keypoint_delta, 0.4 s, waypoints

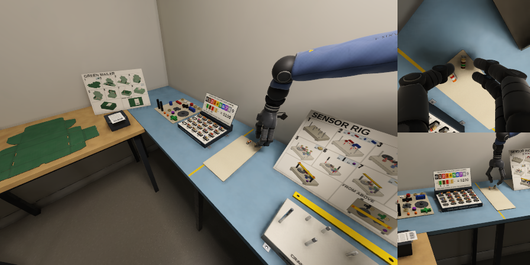R 324 477 539, -1 100 -1, -6 -1 -100, 35, tips 0 -30 176, 15 28 178, -15 28 178. Camera 540, 0 62 78, 100 1 0

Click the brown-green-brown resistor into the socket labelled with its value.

R500504500501499504501499495t500500500i500500500m500500500
